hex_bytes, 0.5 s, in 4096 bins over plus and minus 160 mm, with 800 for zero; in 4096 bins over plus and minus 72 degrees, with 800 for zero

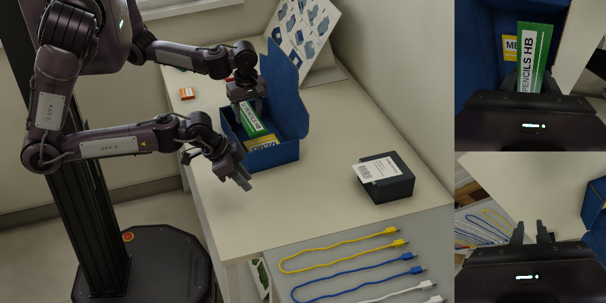R -26 964 1021, 50 87 0, 0 0 100, 26. L -13 982 1329, 0 100 0, -94 0 -33, 54. Base. Camera 1099, -5 64 76, 100 8 0

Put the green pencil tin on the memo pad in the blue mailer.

800800800800800800C2B809806A598008008009E7800800800
